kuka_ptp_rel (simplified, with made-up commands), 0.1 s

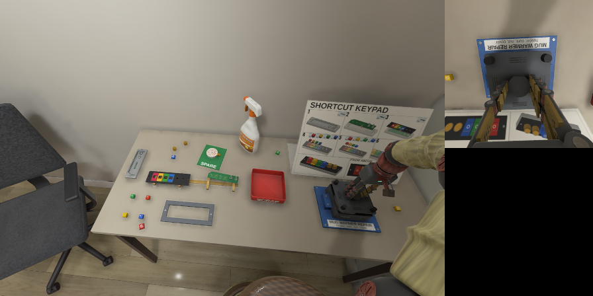R joints 26 15 32 89 0 44 -34, 549 -250 115, 1 0 -100, -13 99 0, 46. Torso joints 249. Base. Camera 53 206 878, 62 14 -77, 22 -98 0

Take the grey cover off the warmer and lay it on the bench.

PTP_REL {A1 0.78, A2 -0.21, A3 -0.43, A4 -0.24, A5 0.00, A6 0.88, A7 -0.77}
GRIP(36.3)
